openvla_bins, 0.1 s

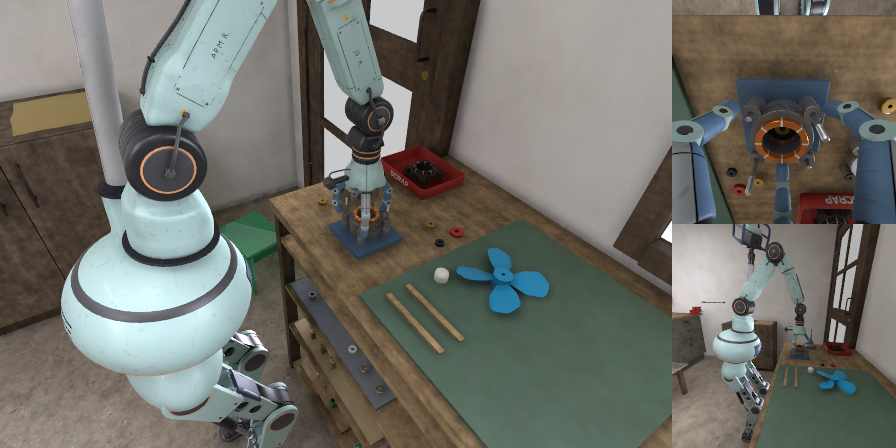R 61 -23 968, -1 78 63, -2 -63 78, 105, tips 0 -63 147, 52 27 147, -52 28 147. Base. Camera 666, 1 -77 -63

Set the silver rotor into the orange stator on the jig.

128 118 120 128 128 128 194 128 128 128 128 128 128 129 129 128 128 128 128
